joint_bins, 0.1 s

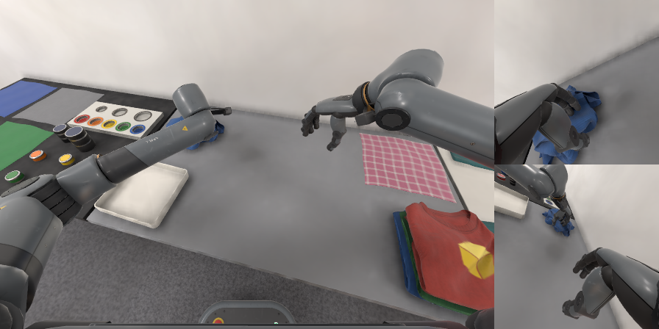R joints 38 85 -29 133 81 -60 23, 513 -189 942, 0 0 -100, 80 60 0, 57, tips 16 10 123, 27 84 125, 6 84 125, -16 84 121. L joints 49 44 -52 98 29 -79 68, 671 143 831, 4 1 -100, -98 -18 -4, 46, tips 17 -15 124, 26 -78 125, 6 -78 125, -15 -79 121. Torso joints 543. Base. Head 0 50. Camera 126 0 1294, 64 0 -77, 0 -100 0

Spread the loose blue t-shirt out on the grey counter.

127 129 129 129 129 128 128 151 128 128 128 128 128 128 128 128 128 128 128 128 128 128 128 128 128 128 128 123 128 128 128 128 128 128 128 128 128 128 128 128 128 128 128 128 128 128
